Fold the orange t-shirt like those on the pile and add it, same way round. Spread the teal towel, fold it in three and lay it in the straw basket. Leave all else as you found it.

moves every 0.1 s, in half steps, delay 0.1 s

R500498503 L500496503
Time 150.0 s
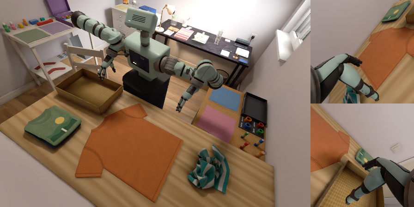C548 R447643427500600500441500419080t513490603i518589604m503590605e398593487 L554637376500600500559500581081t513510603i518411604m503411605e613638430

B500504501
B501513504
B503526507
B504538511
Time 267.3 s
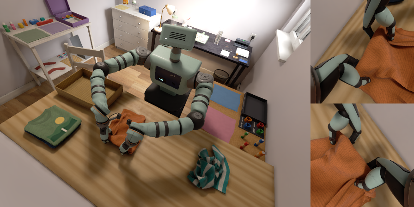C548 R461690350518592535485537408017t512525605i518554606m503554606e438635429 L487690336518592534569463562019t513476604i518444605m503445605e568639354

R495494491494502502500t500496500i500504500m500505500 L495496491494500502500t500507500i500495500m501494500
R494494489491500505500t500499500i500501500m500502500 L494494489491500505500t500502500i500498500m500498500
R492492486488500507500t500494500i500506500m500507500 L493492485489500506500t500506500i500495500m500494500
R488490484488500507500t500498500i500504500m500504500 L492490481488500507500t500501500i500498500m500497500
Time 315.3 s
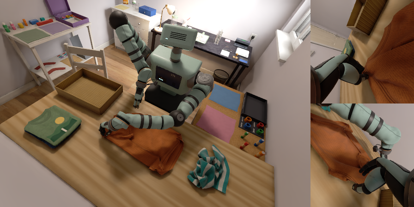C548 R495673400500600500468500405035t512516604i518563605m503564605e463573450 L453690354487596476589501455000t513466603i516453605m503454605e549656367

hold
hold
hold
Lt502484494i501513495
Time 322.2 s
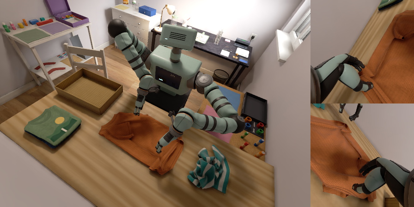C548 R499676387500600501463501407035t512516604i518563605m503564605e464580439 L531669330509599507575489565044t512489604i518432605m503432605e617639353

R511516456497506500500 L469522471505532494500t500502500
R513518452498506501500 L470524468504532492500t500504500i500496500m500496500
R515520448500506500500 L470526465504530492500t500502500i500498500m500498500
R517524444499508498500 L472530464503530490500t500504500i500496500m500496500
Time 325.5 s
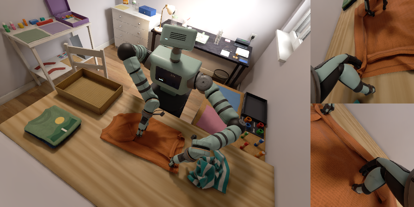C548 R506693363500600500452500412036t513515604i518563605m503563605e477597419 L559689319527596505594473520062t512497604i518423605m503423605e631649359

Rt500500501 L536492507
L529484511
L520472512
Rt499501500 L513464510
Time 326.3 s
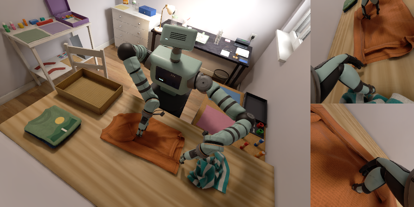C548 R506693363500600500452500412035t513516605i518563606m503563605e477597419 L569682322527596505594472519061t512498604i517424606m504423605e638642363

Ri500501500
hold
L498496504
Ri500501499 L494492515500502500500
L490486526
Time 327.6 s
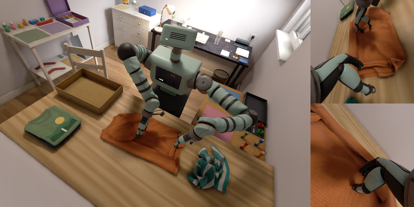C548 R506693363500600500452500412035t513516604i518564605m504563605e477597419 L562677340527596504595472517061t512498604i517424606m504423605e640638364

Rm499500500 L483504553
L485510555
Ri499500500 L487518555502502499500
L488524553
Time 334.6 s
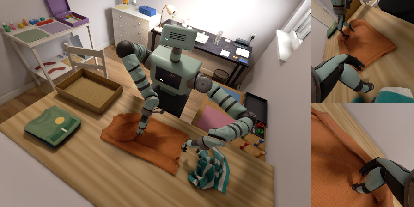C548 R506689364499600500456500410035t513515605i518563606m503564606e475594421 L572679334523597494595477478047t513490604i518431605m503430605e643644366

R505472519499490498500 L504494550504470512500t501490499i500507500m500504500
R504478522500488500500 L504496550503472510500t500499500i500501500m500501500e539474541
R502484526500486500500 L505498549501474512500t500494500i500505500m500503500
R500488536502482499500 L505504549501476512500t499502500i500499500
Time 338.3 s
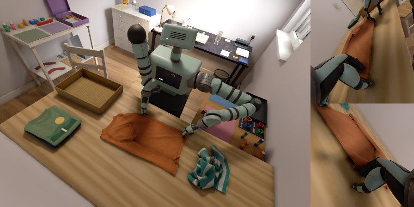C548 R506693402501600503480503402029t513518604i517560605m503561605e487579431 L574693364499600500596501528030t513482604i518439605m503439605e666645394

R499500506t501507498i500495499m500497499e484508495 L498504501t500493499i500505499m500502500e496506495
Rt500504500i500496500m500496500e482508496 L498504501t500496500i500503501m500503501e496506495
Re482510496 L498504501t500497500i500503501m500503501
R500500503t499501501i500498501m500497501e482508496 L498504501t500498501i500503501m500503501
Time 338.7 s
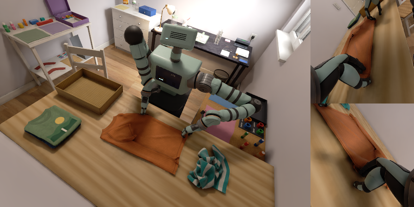C548 R506693403501600503480503402020t513524604i517556605m503558605e482581430 L574693364499600500596501528022t513477604i518443605m503442605e665646393

R501500504t500502501i500497501m500496501e484510495 L498504501t500499500
Rt500503500i500496500m500496500e484510495 Lt500493499i500504499m500502500
Rt500501500i500499500m500499500 L500506503t501486496i499509498m500505499
Rt500506498i500495499m500498499 L498504501t502482494i499512496m500506498
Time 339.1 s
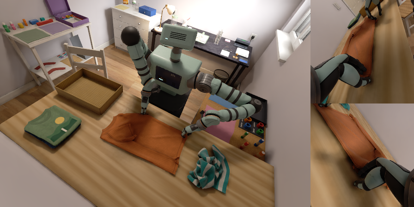C548 R506693403501600503480503402016t513525605i517554606m503554605e480582430 L573693364499600500596501528017t513475604i518445605m503445605e665645392

R501500504t500502500i500498500m500498500e514496499 L498504501
R499500506t500501500i500499500m500499500e527492502 Lt501491496i500507498m500503499
R499500506t500506499i500497499m500498500e531492504 L500500503t500495498m500502500
R499500506t500503500i500496500m500496500e531492504 L497500502
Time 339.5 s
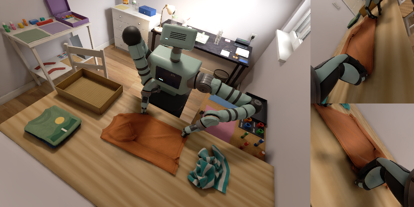C548 R506693403501600503480503402011t513528604i517551605m503552605e482581430 L572694363500600500596500528000t514461600i517454602m503451602e664645392

Rt500503500m500495500e527494502 Lt501494498i500505498m500502500
Rt500502501m500496500 L497500502t501493497i500506498m500502500
Ri500497500m500495500 Lt501492497m500502500
Rt500503500i501496500m500495500 Lm500502500
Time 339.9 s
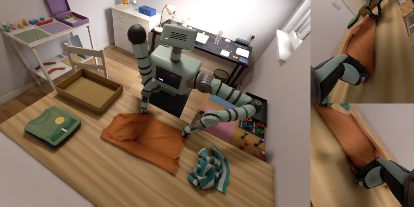C548 R506693403501600503480504402002t513532604i517547605m503547605e487579431 L572694363500600500596500528000t513462601i518455603m503453603e664644390

Rt500505500m500495500
Ri500496500m500495500 Lt501491497i499506498m500502500
Rt500505500i500496500m500495500
Rt500505500m500497500
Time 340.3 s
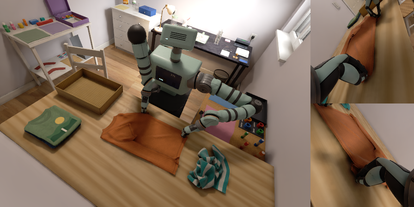C548 R506693403501600504480504402000t513535605i518544605m503542605e487579431 L572694363500600500596500528000t513462601i518456603m503453603e664644390

R501498502500502500500t500496499i500505499m500507499 Lt501490496i499507497m501503499
R501494502t500497499m500506500
R500490500498504501500i500506499
R500486497496506501500t500495499i500506500m500505500
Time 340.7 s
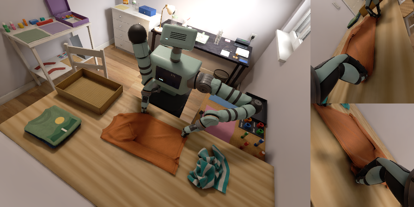C548 R506693403501600504479504402000t513533605i518545605m503545605e488579431 L572693363500600500596500528000t513462602i517455603m504453603e664644390

R500486497496506501500t500495500m500505500
R499490498496504501500t500493500i500506501m500507500
R498492497t500495500i500504500e493500501
R498494494t500494500i500505500m500506500e483502498
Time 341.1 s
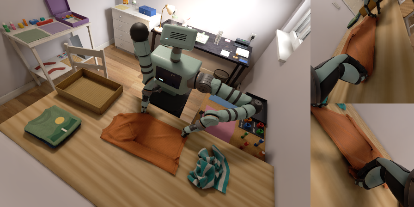C548 R506691402500600501475501403010t513528605i518551605m503551605e490577433 L572693363500600500596500528000t513462602i517455603m504453604e664644390

R499496496e482506496
R499498496t500492500i500507500m500508500e482506496
Re486506495
hold
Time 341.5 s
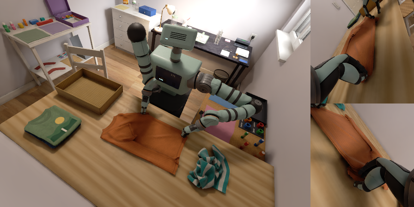C548 R506690401500600500475500403022t512522605i518557605m503557605e486578432 L572693363500600500596500528000t513462602i517455603m504453603e664644390

hold
hold
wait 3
R495498504
hold
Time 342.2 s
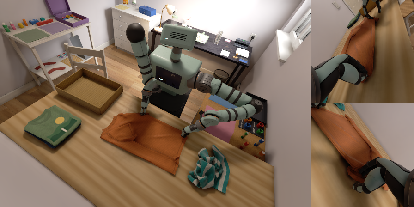C548 R506690401500600500475500403031t512517604i518561605m503562605e485578432 L572693363500600500596500528000t513462602i517455603m504453604e664644390

hold
hold
R502496506506500498500e494498505
R504494512513500497500e485494509
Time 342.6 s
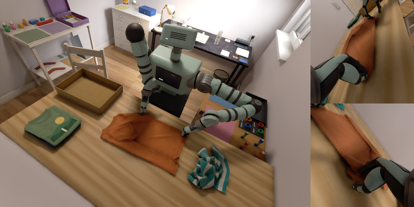C548 R506690401500600501475501403031t512517604i518561605m503562605e485578433 L572693363500600500596500528000t513462602i517455603m504453604e664644390

R504494512519498495500e479494512
R504496512525498493500e477496510
R502502506524498494500e476504501
R502508499519496495500e474514492
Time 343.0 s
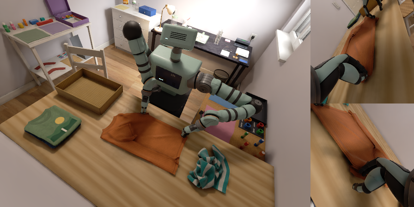C548 R507690404503599515476515404031t512517604i518561605m503562605e481577435 L572693363500600500596500528000t513462602i517455603m504453604e664644390

R500510497515496496500e480516490
R499508498510498497500e485514491
R499504498
hold
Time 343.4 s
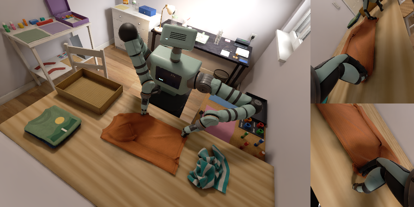C548 R507692403506596527479527406031t512517604i518561605m503561605e476580433 L572693363500600500596500528000t513462602i517455603m504453603e664644390

Ri500501501
Ri500502501
hold
R501500507502500499500
R500500513i500503500e486506498
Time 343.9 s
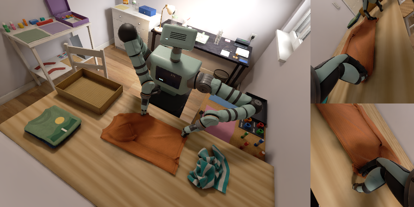C548 R507692403506596527479528406031t512517604i518560605m503561605e476580433 L572693363500600500596500528000t513462602i517455603m504453604e664644390

R499500516503500500500m500501500e478510497
R499500518504500499500e483508498
R500500523504500499500e490504500
R501500524504500499500
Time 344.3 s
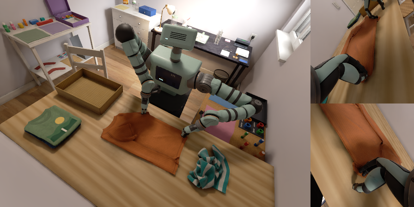C548 R507692407507595529479530407032t512517604i518562605m503562605e472581433 L572693363500600500596500528000t513462602i517455603m504453604e664644390

R502500522504500499500i499501501
R502500522504500499500m501500500
R502500522504500499500
R499500518504500499500i500501500
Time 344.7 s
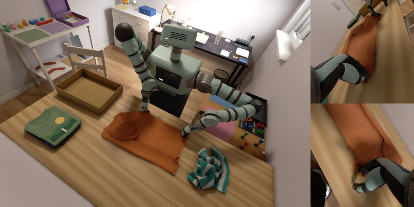C548 R508691410507595531479532408032t512517604i517562606m504562605e472580434 L572693363500600500596500528000t513462602i517455603m504453604e664644390

R498502514m500499500
R500502510
R501500507
R499500506i501502500m499500500
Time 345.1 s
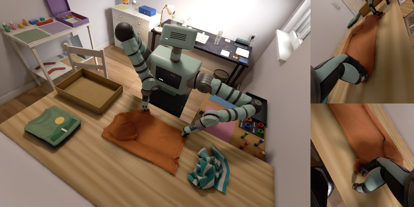C548 R508691412508594533480534408032t512517604i517561605m504561605e472580434 L572693363500600500596500528000t513462602i517455603m504453604e664644390

hold
hold
R501490502500504500500
R502482499500510500500e500490510
R500478497497516502500e501490512
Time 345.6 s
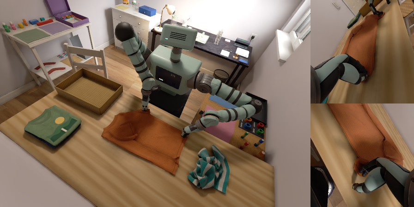C548 R508691413508594533479534408032t512517604i518562605m503561605e472579435 L572693363500600500596500528000t513462602i517455603m504453604e664644390

R498478497495520504500m500501500e503490510
R495482496491522505500i500499500e511490507
R492486496486524505500t500499500i499500500e512492503
R491490495485524507500e516496501
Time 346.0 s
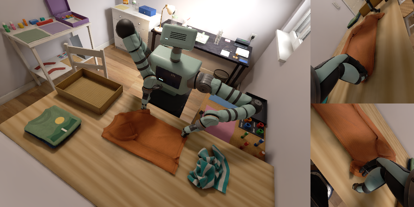C548 R508687411510596528465530411033t512517604i518563605m503562605e473577438 L572693363500600500596500528000t513462602i517455603m504453604e664644390

R490492490488524507500i500501500m500501500e515500496
R490492490489522506500e516500495
R491494492489518506500e519498495
R492498493491514505500e512502493
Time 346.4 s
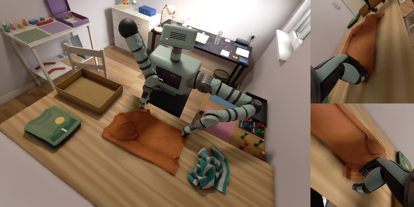C548 R506685409510598516448519417034t512516604i518563605m503563605e477576437 L572693363500600500596500528000t513462602i517455603m504453604e664644390

R494498495494510502500e502506493
Re498504497
hold
hold
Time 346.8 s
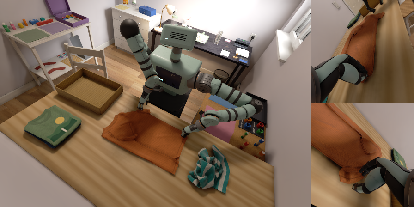C548 R505685407509599511441514421034t512516604i518563605m503563605e478576437 L572693363500600500596500528000t513462602i517455603m504453604e664644390

hold
R499496506500502500500t501502500i500499500m500499500 L501500502500498500500
R499494508500504500500t501507499i500496499m500498499 L500496500
R499492511502506499500t500505500i500495500m500495500 L498490501500496500500
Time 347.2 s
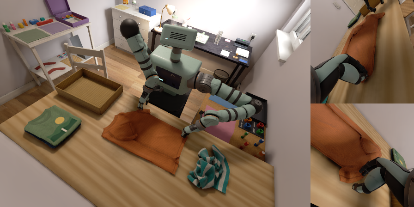C548 R505685408509599511440514421033t513517604i518563605m503563605e478576437 L572693363500600500596500529000t513462602i517455603m504453604e664644391

R498492514502508499500t500506500i500493500m500493500 L498486501500494500500i500508497
R499490516502508499500t500503500i500491500m500490500 L498484501500494500500m500504499
R499490516502508499500t500503500i500496500m500495500 L498482501500494500500
R498490514502508499500t500503500i500495500m500495500 L500484500500494500500
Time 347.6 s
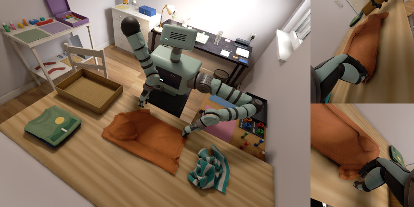C548 R505683410511599512435516425017t513523604i518554605m503553605e479574439 L572691362500600500594500533000t513462602i518456604m504454604e664642390

R499492511502508499500i500496500m500495500 L500488500500494500500
R499494508502506499500t500503500 L498490501t501489495i499508497
R499494508t500504500i500495500m500495500 L498492501500498500500
Rt500504500i500496500m500495500
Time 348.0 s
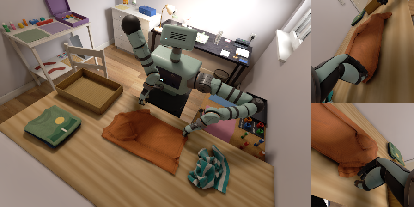C548 R505682412512599512432517428011t513526604i518550605m503549605e479573441 L571689362500600500593500536000t513462602i518456604m504454604e664641390

Rt500504500i500495500m500495500 L500496503m500504498
Rt500504500i500495500m500495500
Rt500504500i500495500
Rt500504500
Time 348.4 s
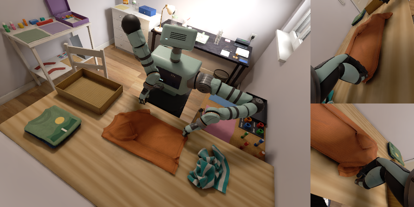C548 R505682412512599512432517428001t513531604i518545606m503543605e479573441 L571689362500600500593500536000t513462602i517456604m504454604e664641390

R498500501t500504500 L500498503
Rt500505500e501500484 Le499488498
R500500503t500504499i499496499m501498500e506496478 L500498503e498480497
Rt501509496i499492497m501496498e509492475 Le499482498
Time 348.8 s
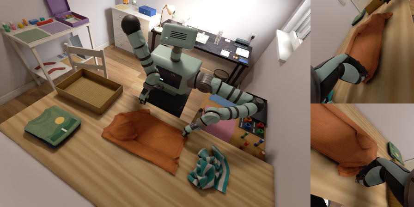C548 R505682412512599513432517429000t513534605i518543606m503542605e480572439 L571689362500600500593500536000t513462602i517456604m504454604e663639390

Rt501509496e509494475 Le499492498
Rt500504499i500496499m500499500e509492475 Le497498500
Re509494475 Le498502501
Re506494478 Le498504504
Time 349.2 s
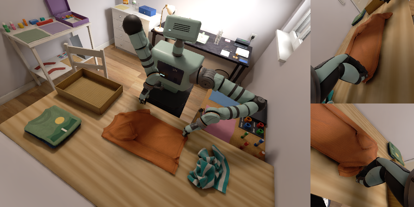C548 R505682412512599513432517428000t512534604i518542605m504541605e482570434 L572689362500600500593500536000t513462602i517456604m504454604e663637390

R498496504m500500499e498498481 Le498506504
R498496504t500503499i500498499m500500499e456520479 L500496503e498504504
Re417548478 Le498502504
Ri499497499e432544487 L497496502
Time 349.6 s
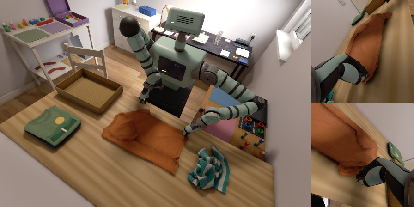C548 R505682412512599513432517428000t512535605i518542605m504541605e478572431 L572689362500600500593500536000t513462602i517456604m504454604e663638391

Ri499497499m500499500
hold
hold
hold
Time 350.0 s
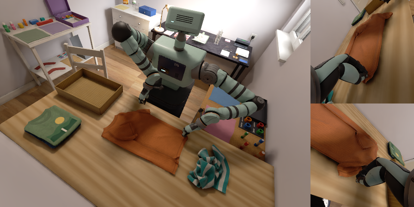C548 R504682412512598513432517428000t512535604i518542606m504541605e470577429 L571689362500600501593500536000t513462602i517456604m504454604e663638391

hold
hold
hold
hold
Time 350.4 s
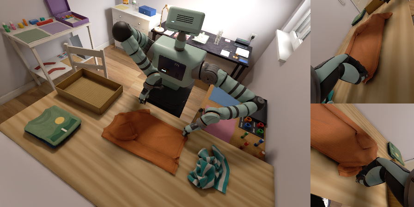C548 R505682412512599513432517428000t512535604i518542606m504541605e470577429 L571689362500600500593500536000t513462602i517456604m504454604e663638391

R498496501498494501500
R496498501497488502500t500502499i500499500m500501500
R492500499494480502500t500497499i500504500m500506500
R489502499492474503500t500498500i500503500m500505500
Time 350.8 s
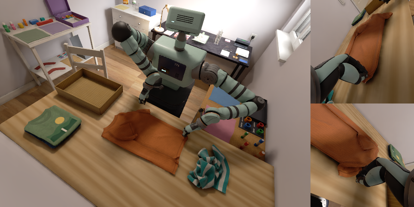C548 R504682412510599512437515424000t512535604i518543606m504541605e469577429 L572689362500600500593500536000t513462602i517456604m504454604e663638391

R487506500491472505500t500493500i500509500m500509500
R489508499490472503500t501498501i500504500m500503501
R493510498490470503500t501494500i500511500m500506500e498506497
R495514496491470505500t500499500i500503499m500501500e553476489
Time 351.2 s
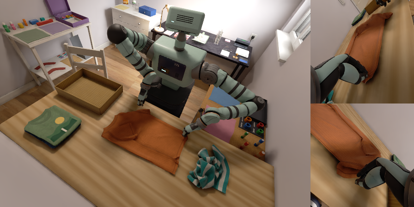C548 R501685410505600506458507410007t513529605i518549606m504549606e465581429 L571689362500600500593500536000t513462602i517456604m504454604e663638391

R495514496491472505500t500493500i500507500m500507500e556480487
R495514496491474505500t500498500i500501499m500502500e521504488
R493516498492474503500t500493500i500506500m500507500e500518490
R492518499492474503500t500492500i500508500m500508500e490522490
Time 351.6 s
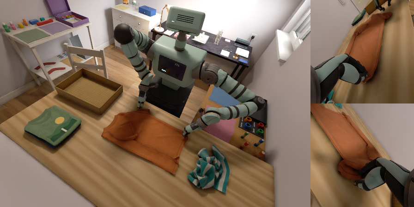C548 R501688409501600501475501403015t513525604i518553605m504554605e472579427 L572689362500600501593500536000t513462602i517456604m504454604e663638392

R493518501494484502500e484528489
R497516502e480530490
R501512502e479526493
R501510502e484522495
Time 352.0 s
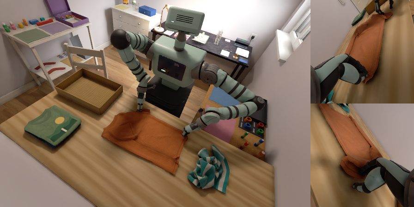C548 R499693408500600498485498401031t512518604i518561606m504561605e468586425 L571689362500600500593500536000t513462602i517456604m504454604e663638392

Re489514499
hold
hold
hold
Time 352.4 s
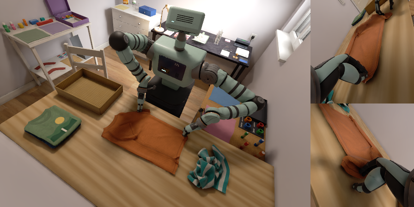C548 R499693408500600497485497401031t512518604i517561605m504561605e466587425 L572689362500600500593500536000t513462602i517456604m504454604e663638391

Rt500503500i500499500m500499500
R498504501t501508499i500496500m500498500e490512500
Rt500501500i500499500m500499500e481514502
R498502501t500506499i500496500m500498500e484510502
Rt500499500i500499500e488512501
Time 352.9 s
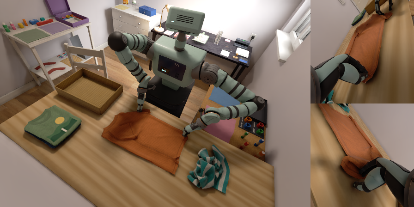C548 R499693408500600497485497401025t513522604i517559605m504559605e463588425 L572689362500600500593500536000t513462602i517456604m504454604e663638391

Rt500504499i500498500
Rt501510497i500493498m500497499
R498502504t500498500i500499500m500500501
Rt500502500i500498500m500499500e487510503
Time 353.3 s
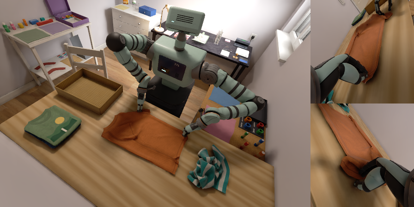C548 R499693408500600497485497401019t513526603i517557605m504557605e462589426 L572689362500600500593500536000t513462602i517456604m504454604e663638391

Rt499495502i500502501
Rt500500501i500501501
R498502501t501508498i500496499m500497499
Rt500501500i500501500m500501500
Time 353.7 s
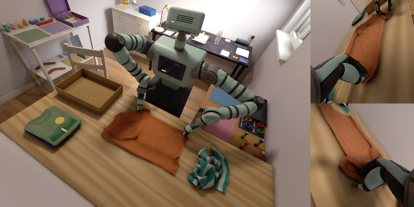C548 R499693408500600497485497401018t513525604i517555605m504556605e460590426 L572689362500600500593500536000t513462602i517456604m504454604e663638391

Rt500505499i500498500m500499500
Rt499496501i500502501m500500501e488508501
Rt499500500m500501501
Rt501507498i500496499m500498500
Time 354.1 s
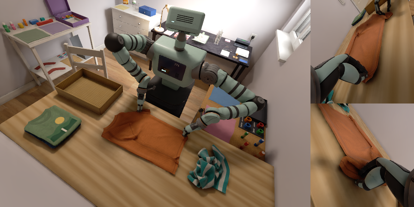C548 R499693407500600497485497401014t513528604i517554604m504555605e459591427 L572689362500600500593500536000t513462602i517456604m504454604e663638392

Rt500498501i500501501m500501501
Rt500502500i500499500m500499500e493508501
R498502501t499496501i500502501e487512503
Rt500499500e487514503
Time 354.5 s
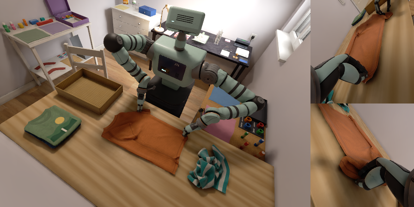C548 R499693407500600497485497401011t513529604i517553604m504554605e457592427 L572689362500600500593500536000t513462602i517456604m504454604e663638391

Rt501506499i500498500m500498500
Rt500499501i500501501m500499501
Rt500501500m500500501
Rt500506498i500496499m500498499
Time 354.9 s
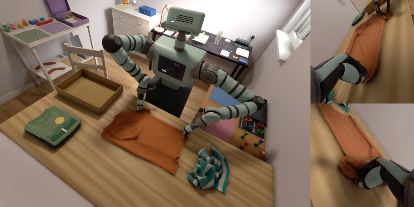C548 R499693407500600497485497401008t513531603i517552604m504552605e457593427 L572689362500600500593500536000t513462602i517456604m504454604e663638391

Rt501513495i500493498m500496498
Rt502515494i500491497m500495498
Re491512502
R500500503t501508497i500494498m500497500
